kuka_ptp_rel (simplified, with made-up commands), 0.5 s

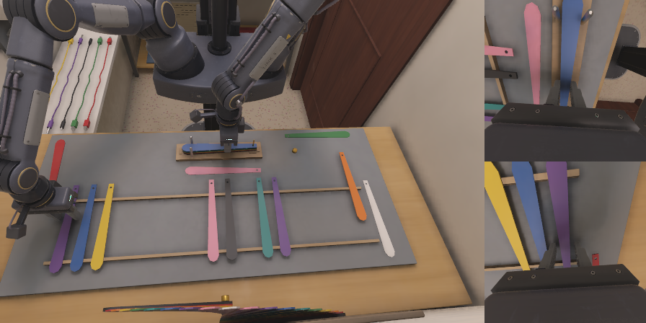R joints 17 54 -9 61 -13 58 -16, 578 -422 852, 0 0 -100, 0 -100 0, 35. L joints -22 47 11 110 -40 42 -26, 383 7 872, 0 0 -100, -100 1 0, 19. Torso joints 530. Base. Camera 857 -36 1552, -52 10 -85, 8 99 7

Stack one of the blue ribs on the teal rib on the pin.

R: PTP_REL {A1 0.00, A2 0.01, A3 0.11, A4 0.06, A5 -0.07, A6 0.04, A7 -0.40}
R: GRIP(14.2)
L: PTP_REL {A1 0.05, A2 0.13, A3 0.06, A4 -0.27, A5 0.06, A6 0.21, A7 -0.14}
L: GRIP(35.3)
